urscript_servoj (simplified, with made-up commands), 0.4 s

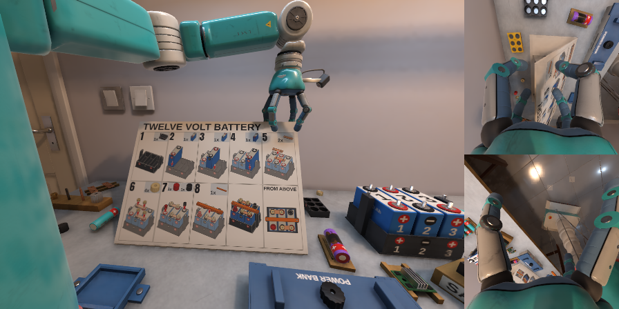R joints 98 97 -80 122 112 -91 -99, 349 -374 284, 0 0 -100, -82 58 0, 126, tips 0 -75 122, 96 0 108, 0 74 123, -98 0 106. L joints 89 59 -69 86 -81 97 -43, 514 265 256, 0 1 -100, 0 -100 -1, 59, tips 0 37 123, 37 0 123, 0 -36 123, -36 0 123. Torso joints 439. Base. Head 46 14. Camera 142 67 282, 67 70 -25, 72 -70 0
right: servoj([1.7144, 1.7007, -1.4009, 2.1375, 1.9623, -1.5923, -1.7355])
right: rq_move(0)
right: set_thumb([0.000, -0.075, 0.122])
right: set_index([0.096, 0.000, 0.108])
right: set_middle([0.000, 0.074, 0.123])
right: set_ring([-0.098, 0.000, 0.106])
left: servoj([1.5587, 1.0283, -1.2091, 1.5096, -1.4095, 1.6956, -0.7484])
left: rq_move(135)
left: set_thumb([0.000, 0.037, 0.123])
left: set_index([0.037, 0.000, 0.123])
left: set_middle([0.000, -0.036, 0.123])
left: set_ring([-0.036, 0.000, 0.123])
set_torso([0.439])
set_base([0.000, 0.000, 0.0000])
set_head([0.8005, 0.2488])

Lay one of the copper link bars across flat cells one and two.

right: servoj([1.7127, 1.7001, -1.4021, 2.1393, 1.9604, -1.5898, -1.7341])
right: set_index([0.098, 0.000, 0.106])
right: set_middle([0.000, 0.076, 0.122])
left: servoj([1.6363, 1.1069, -1.1896, 1.5137, -1.3378, 1.7751, -0.7703])
left: set_index([0.036, 0.000, 0.123])
left: set_middle([0.000, -0.037, 0.123])
left: set_ring([-0.037, 0.000, 0.123])
set_torso([0.440])
set_base([0.000, 0.000, 0.0001])
